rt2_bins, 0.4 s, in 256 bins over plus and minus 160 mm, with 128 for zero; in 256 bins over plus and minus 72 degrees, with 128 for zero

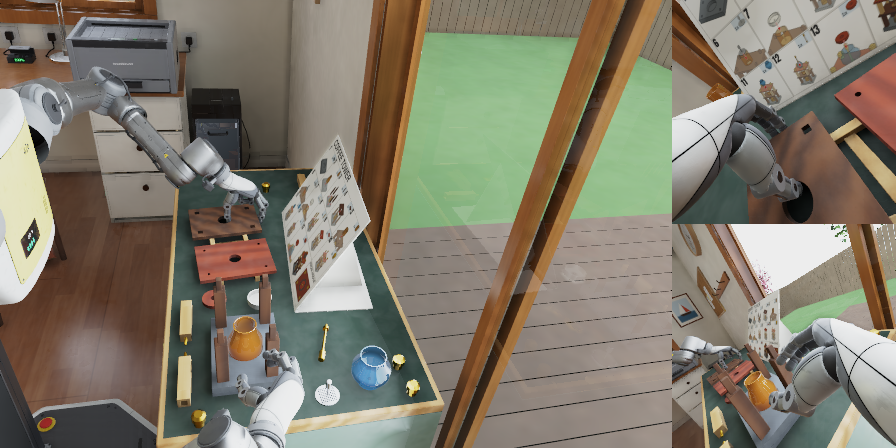R 501 -238 135, -32 86 -40, 88 43 21, 40, tips 14 23 134, 26 79 135, 7 79 135, -11 43 71. L 519 395 24, 0 0 -100, -99 -11 0, 70, tips 12 -7 134, 26 -94 136, 7 -94 135, -11 -44 67. Base. Camera 452 -827 866, 22 79 -57, 97 -21 9

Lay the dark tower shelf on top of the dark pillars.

0 172 133 135 91 103 159 158 128 128 128 128 128 128 128 128 128 128 128 128 135 117 148 128 128 128 118 128 128 128 128 128 128 128 128 128 128 127 125 128 128 128
